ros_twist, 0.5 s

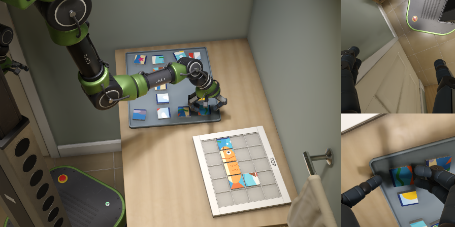R 461 -461 850, -1 -1 -100, -44 90 0, 50, tips 0 -34 131, 12 33 133, -12 33 132. L 157 226 914, 21 1 -98, -98 -5 -21, 126, tips 0 75 145, 12 -74 147, -12 -74 147. Base. Camera -559 -908 2253, 53 31 -79, 51 -86 0

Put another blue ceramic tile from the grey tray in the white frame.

right_twist: {linear: {x: 0.011, y: 0.012, z: -0.011}, angular: {x: 0.00, y: 0.00, z: 0.07}}
right_gripper: {position: 0.050}
right_thumb: {thumb_x: 0.000, thumb_y: 0.000, thumb_z: 0.000}
right_index: {index_x: 0.000, index_y: 0.000, index_z: 0.000}
right_middle: {middle_x: 0.000, middle_y: 0.000, middle_z: 0.000}
left_twist: {linear: {x: 0.000, y: 0.000, z: 0.000}, angular: {x: 0.00, y: 0.00, z: 0.00}}
left_gripper: {position: 0.126}
left_thumb: {thumb_x: 0.000, thumb_y: 0.000, thumb_z: 0.000}
left_index: {index_x: 0.000, index_y: 0.000, index_z: 0.000}
left_middle: {middle_x: 0.000, middle_y: 0.000, middle_z: 0.000}
cmd_vel: {linear: {x: 0.000, y: 0.000}, angular: {z: 0.000}}
